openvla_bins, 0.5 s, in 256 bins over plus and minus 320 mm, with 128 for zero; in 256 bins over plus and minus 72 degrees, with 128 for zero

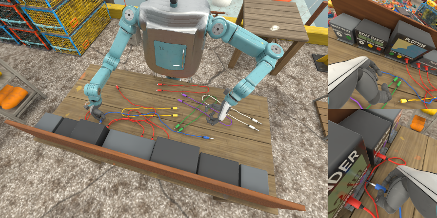R -383 75 916, 43 80 42, -78 9 62, 2, tips 18 34 106, 18 57 108, 7 45 62. L 220 31 781, -78 10 62, -17 -98 -6, 14, tips 17 -26 106, 17 -68 108, 7 -43 74. Base. Camera 1672, -3 -51 -86

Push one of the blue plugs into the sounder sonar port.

127 130 127 128 127 126 0 128 128 128 128 128 128 128 128 128 128 128 128 128 128 128 39 128 128 128 128 128 128 128 128 128 128 128 128
